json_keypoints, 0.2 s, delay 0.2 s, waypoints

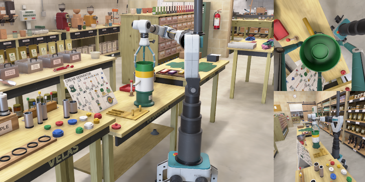R 350 -240 307, 0 0 -100, -15 99 0, 135, tips 0 -72 200, 66 38 200, -63 38 200. Base. Camera 128 1944 773, 12 -95 -29, -99 -13 0
{"arm": {"points": [350.1, -239.9, 426.8, 361.2, -316.3, 306.7, 338.1, -163.2, 306.8], "thumb": [0.0, -71.8, 199.6], "index": [65.9, 38.3, 200.1], "middle": [-63.0, 37.8, 200.1]}, "base": [0.0, 0.0, 0.000]}

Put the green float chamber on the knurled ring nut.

{"arm": {"points": [349.6, -239.2, 432.4, 360.9, -316.9, 312.6, 337.7, -162.3, 312.2], "thumb": [0.0, -73.3, 199.6], "index": [66.8, 39.1, 200.0], "middle": [-63.2, 38.3, 199.8]}, "base": [-0.1, -0.6, 0.000]}
